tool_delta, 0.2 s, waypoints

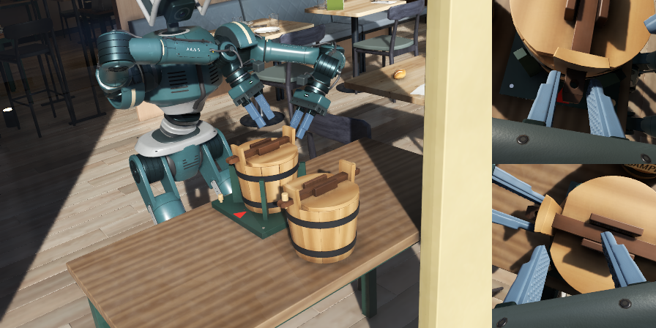R -1 502 1419, 46 87 -20, -41 0 -91, 56. L 81 561 1440, -52 77 -37, -58 0 82, 29. Base. Camera 756, -4 41 91, 99 11 0

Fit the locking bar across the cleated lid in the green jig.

R500500500 L500500500500500500503 B500500500
